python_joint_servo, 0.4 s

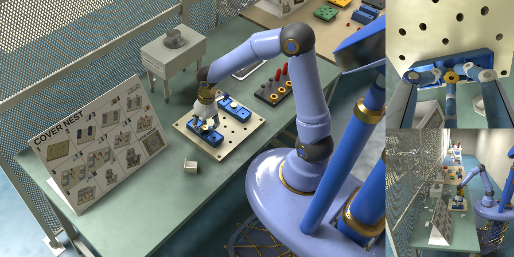R joints 14 22 30 119 -16 42 -112, 446 74 59, 2 0 -100, -74 67 -1, 19, tips 0 -14 146, 17 6 146, -15 12 145. Torso joints 523. Base. Camera -164 778 1146, 45 -47 -76, -72 -69 0
arm.servo_j([0.248, 0.381, 0.516, 2.075, -0.287, 0.736, -1.952])
arm.gripper.move(0.019)
arm.move_thumb(0.000, -0.014, 0.146)
arm.move_index(0.017, 0.006, 0.146)
arm.move_middle(-0.015, 0.012, 0.145)
torso.move(0.523)
base.move(0.000, 0.000, 0.000)

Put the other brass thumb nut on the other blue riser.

arm.servo_j([0.061, 0.352, 0.307, 2.081, -0.190, 0.729, -1.109])
arm.gripper.move(0.004)
arm.move_thumb(0.000, 0.004, 0.135)
arm.move_index(-0.012, -0.002, 0.129)
arm.move_middle(0.009, -0.006, 0.129)
